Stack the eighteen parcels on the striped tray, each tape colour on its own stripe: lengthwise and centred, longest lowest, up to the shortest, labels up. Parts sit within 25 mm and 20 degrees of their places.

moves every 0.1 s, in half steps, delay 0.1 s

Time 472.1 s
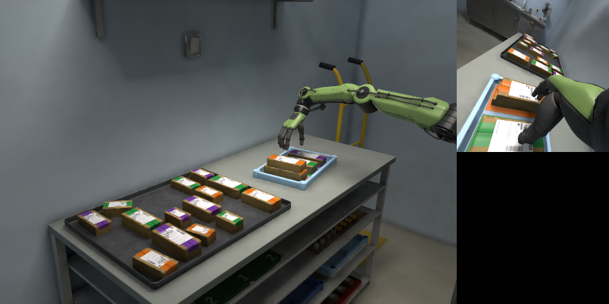C520 R574634657505600493422499437083t515498624i521595626m504595625r488596621e636576626

B535501521
R492502493 B547501528
B556502532
B561502535
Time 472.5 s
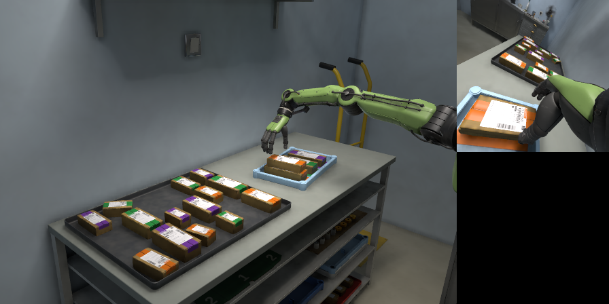C520 R551634641505600493427499432083t515498624i521595626m504595625r488596621e619576617

R499498498 B562502536
B558502532
B552502529
R504498503 B542501523
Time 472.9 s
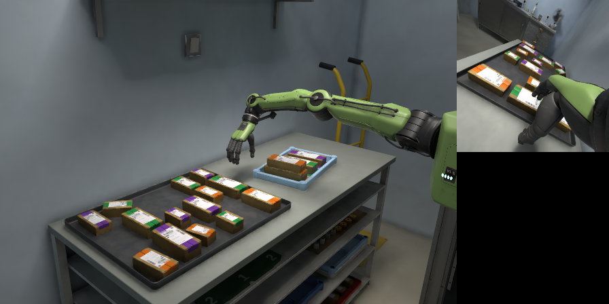C520 R519634615506600494433500426083t515498624i521595626m504595625r488596621e586576595

B529501516
R506498506 B515500508
hold
hold
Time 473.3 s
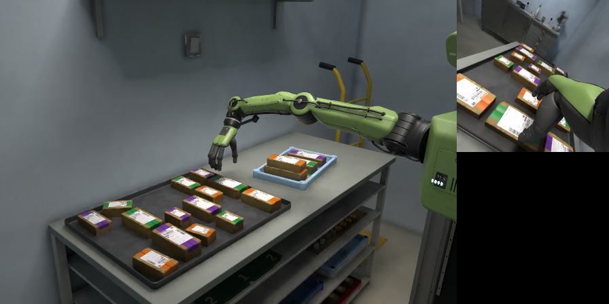C520 R502634599506600495437500422083t515498624i521595626m504595625r488596621e570576583

hold
hold
hold
hold
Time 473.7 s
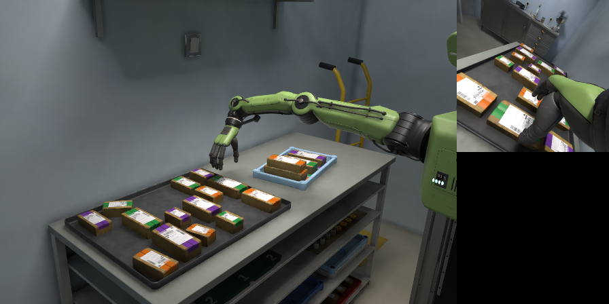C520 R503634600506600495437499422083t515498624i521595626m504595625r488596621e571576583

hold
R502516499
R501534497501500502500
R501550497502502503500
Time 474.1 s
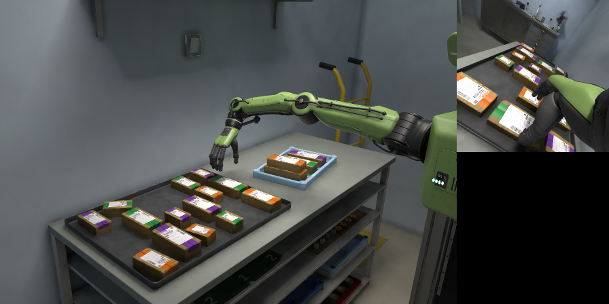C520 R504636600506600495437499422083t515498624i521595626m504595625r488596621e571576583

R501558497505502504500
R503558498505502504500
R503552498505502504500
R503542496505500504500
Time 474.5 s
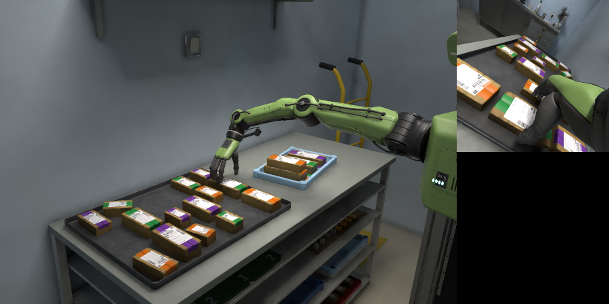C520 R504648599503600497436500423083t515498624i521595626m504595625r488596621e573578585

R503536498505500504500
R502526499
R502518499501502502500
R501508497501500502500
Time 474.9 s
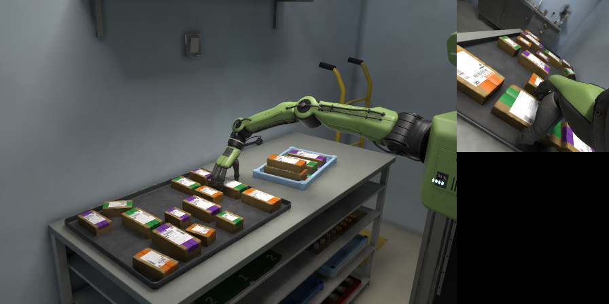C520 R504655599501600500436500423083t515498624i521595626m504595625r488596621e574580587

hold
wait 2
Rt500505500i500495500m500495500r500494500
R500500500
Rt500505500m500495500r500494500
